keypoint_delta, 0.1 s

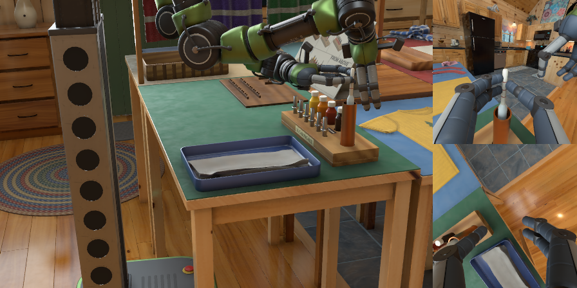R 342 372 1229, 22 98 2, -25 7 -97, 59, tips 0 -39 145, 12 37 146, -12 38 146. L 325 370 1392, 89 1 -45, -45 2 -89, 3, tips 0 10 146, 12 -11 146, -12 -10 147. Base. Camera 1389, -1 36 93, 100 3 0

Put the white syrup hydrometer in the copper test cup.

R500500500501500504499500496t500500500i500500500m500500500 L500515500502500504498500496t500483493i500514493m500516493 B500500500
